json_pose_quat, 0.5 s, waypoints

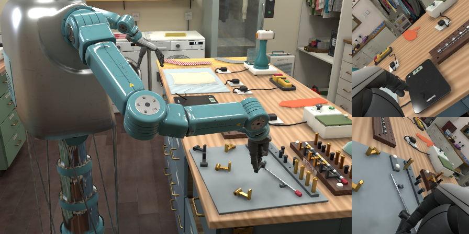R 428 -505 98, -1 -1 -100, 91 42 -1, 0, tips 15 36 124, 16 54 125, 6 44 64. L 479 324 221, 0 0 -100, -97 25 0, 96, tips 15 12 123, 21 -106 124, 4 -106 125. Base. Camera -252 -1206 632, 46 81 -37, 87 -50 0
{"right": {"position": [0.428, -0.505, 0.098], "rotation": [0.001, -0.538, -0.843, 0.005], "gripper": 0.000, "thumb": [0.015, 0.036, 0.124], "index": [0.016, 0.054, 0.125], "middle": [0.006, 0.044, 0.064]}, "left": {"position": [0.479, 0.324, 0.221], "rotation": [0.002, -0.610, 0.792, 0.001], "gripper": 0.096, "thumb": [0.015, 0.012, 0.123], "index": [0.021, -0.106, 0.124], "middle": [0.004, -0.106, 0.125]}, "base": [0.000, 0.000, 0.000]}

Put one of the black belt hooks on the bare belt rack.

{"right": {"position": [0.477, -0.393, 0.117], "rotation": [0.003, -0.630, -0.776, 0.001], "thumb": [0.016, 0.048, 0.120], "index": [0.018, 0.042, 0.121], "middle": [0.006, 0.045, 0.063]}}
